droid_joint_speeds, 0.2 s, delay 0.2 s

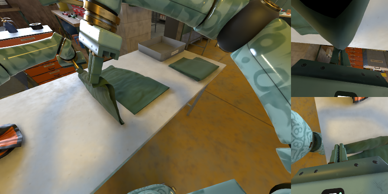R joints 123 12 -80 85 -85 98 -72, 453 77 256, -24 43 -87, 87 50 1, 4. L joints 113 21 -107 49 -122 67 -147, 810 265 100, 59 16 -79, -27 96 0, 8. Torso joints 187. Base. Head -12 48. Camera 214 -16 417, 65 -14 -74, -21 -98 0

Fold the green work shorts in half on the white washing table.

[0.00, 0.00, 0.00, 0.00, 0.00, 0.00, 0.00, 1.00, 0.00, 0.00, 0.00, 0.00, 0.00, 0.00, 0.00, 0.94, 0.000, 0.074, -0.138, 0.00, 0.00, 0.00]
